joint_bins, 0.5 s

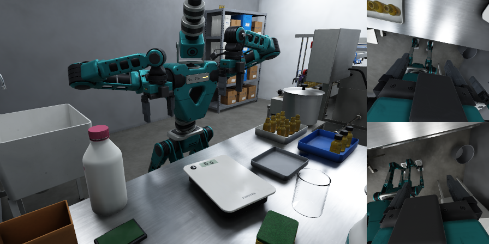R joints 40 101 -13 138 -63 101 -134, 241 -331 142, 0 0 -100, 0 -100 0, 94. L joints 116 6 -82 92 116 -99 89, 343 -48 213, 0 0 -100, 0 -100 0, 94. Torso joints 161. Camera 896 -755 403, -72 60 -35, 64 77 -1

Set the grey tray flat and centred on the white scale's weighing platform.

127 129 129 128 129 127 127 255 129 128 127 127 129 128 127 255 123
